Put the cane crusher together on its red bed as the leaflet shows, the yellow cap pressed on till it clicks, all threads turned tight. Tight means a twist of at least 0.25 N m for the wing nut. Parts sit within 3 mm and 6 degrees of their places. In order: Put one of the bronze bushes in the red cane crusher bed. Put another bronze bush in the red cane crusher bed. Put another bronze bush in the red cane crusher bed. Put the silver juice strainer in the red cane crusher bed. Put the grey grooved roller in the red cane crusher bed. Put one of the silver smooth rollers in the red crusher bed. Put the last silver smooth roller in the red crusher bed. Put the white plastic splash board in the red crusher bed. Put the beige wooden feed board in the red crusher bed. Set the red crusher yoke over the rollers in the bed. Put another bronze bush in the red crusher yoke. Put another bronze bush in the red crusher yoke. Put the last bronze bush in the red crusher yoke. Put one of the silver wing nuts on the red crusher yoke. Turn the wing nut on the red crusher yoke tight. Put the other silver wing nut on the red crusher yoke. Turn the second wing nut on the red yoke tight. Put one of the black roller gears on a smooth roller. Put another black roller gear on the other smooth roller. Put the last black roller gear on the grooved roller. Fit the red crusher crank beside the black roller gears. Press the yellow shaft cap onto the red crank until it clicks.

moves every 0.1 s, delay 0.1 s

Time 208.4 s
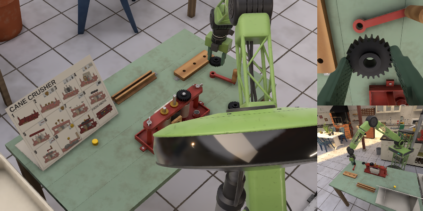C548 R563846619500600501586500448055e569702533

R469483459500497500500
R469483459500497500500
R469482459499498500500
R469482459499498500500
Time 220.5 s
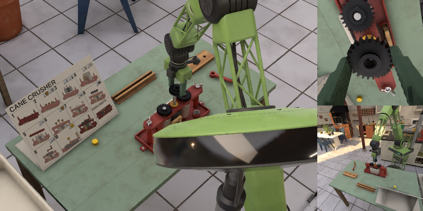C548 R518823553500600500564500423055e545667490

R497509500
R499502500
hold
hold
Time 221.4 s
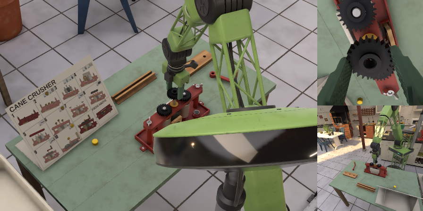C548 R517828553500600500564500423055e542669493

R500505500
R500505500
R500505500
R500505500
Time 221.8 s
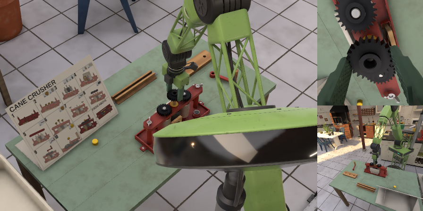C548 R517830553500600500564500423055e541671494

R500504500
R500504500
R500505499
R500505499
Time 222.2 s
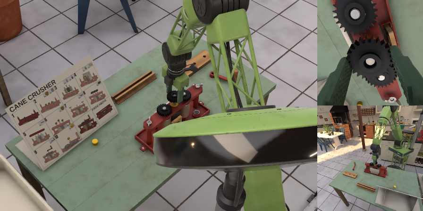C548 R517833553500600500564500423055e541672496

R500505500
R500505500
R500505500
R500505500
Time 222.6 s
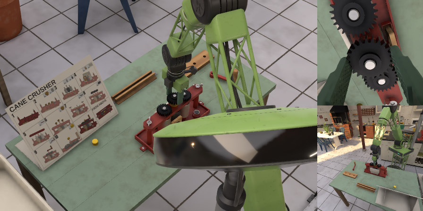C548 R517835553500600500564500423055e540673497

R500505500
R500505500
R500504500
R500504500
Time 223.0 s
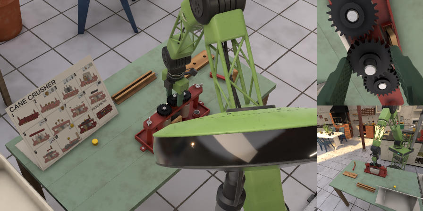C548 R517838553500600500564500423055e539675499

R500505500
R500505500
R500505500
R500505500
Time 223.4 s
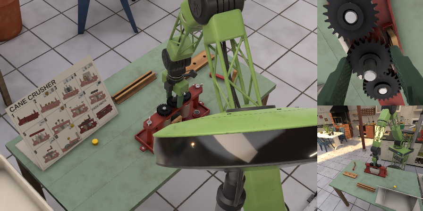C548 R517840553500600500564500423055e539676501

hold
hold
hold
hold
R500501500500500500511
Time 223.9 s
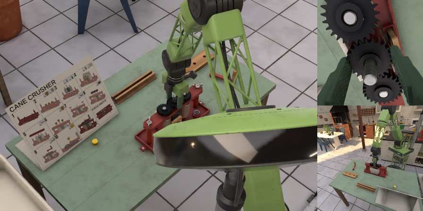C548 R517842553500600500564500423055e538677502

hold
hold
hold
R500496500
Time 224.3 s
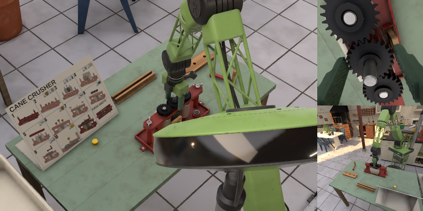C548 R517842553500600500564500423066e538677502

R500488500
R502480502500501500475
R506478508500504500500
R512480517500508500500
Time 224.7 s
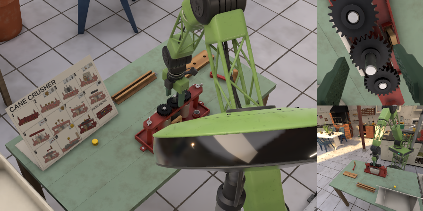C548 R518836554500600500563500422061e540674499

R519486529500513500500
R526493539500517500500
R529499545500520500500
R530503546500521500500
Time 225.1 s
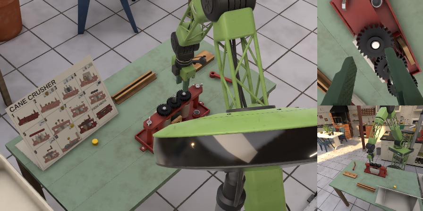C548 R527831568500600500545500410041e547674501

R531505546500520500500
R531507546500520500500
R530507546501521500500
R530508545501521500500
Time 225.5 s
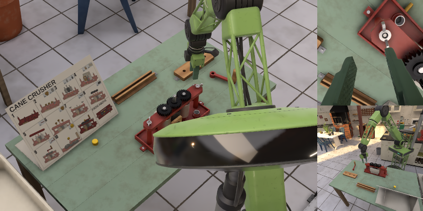C548 R540833588500600499515499401041e555682512

R531508545500520499500
R531508546500520499500
R529510545501520500500
R528514543501519500500
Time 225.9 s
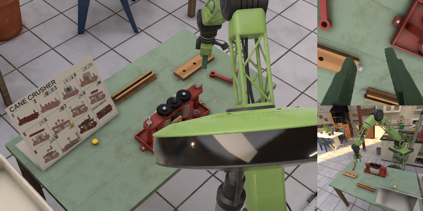C548 R553836608500600499483499401041e563692524

R526519539501517500500
R522525534501515500500
R518529528501513500500
R515535523501510500500
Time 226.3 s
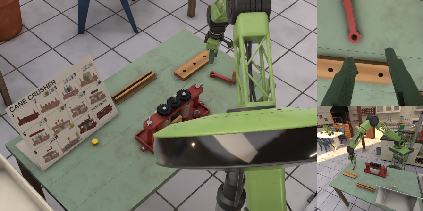C548 R563845624500600500459499409041e570705536

R511541517501507500500
R507542511500505499500
R503537506500503499500
R501526502
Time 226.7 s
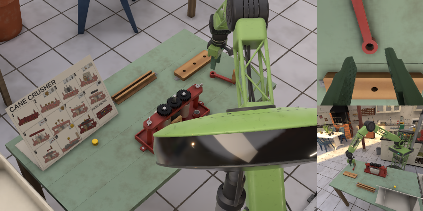C548 R567863631500600499450499413041e573720545

R501512500
hold
hold
hold
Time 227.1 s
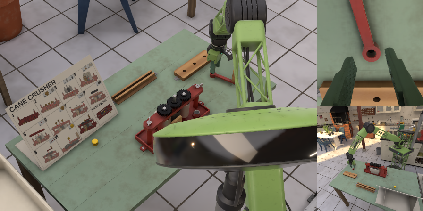C548 R568868631500600500450500414041e573724548

hold
R506504496
R512508493
R514511492
R510514493
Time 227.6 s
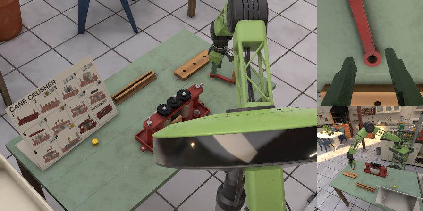C548 R570869630500600500450500414041e574724548

R505516496
R501516499
R500514500
R500512500
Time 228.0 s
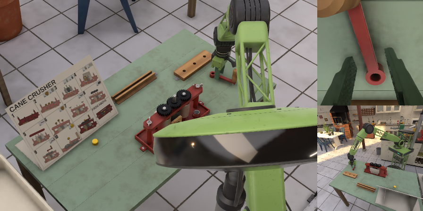C548 R573876628500600500450500413041e576727550

R500507500
hold
hold
R500500500500499500465
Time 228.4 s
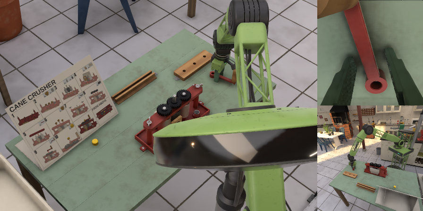C548 R573879628500600500450500413041e576729551

hold
hold
hold
hold
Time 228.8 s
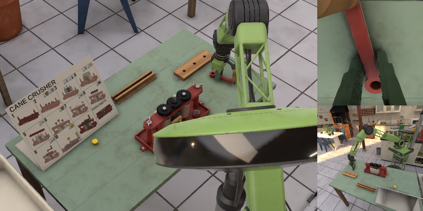C548 R573879628500600500451500413015e576729551

hold
hold
hold
R500489499
R499477498
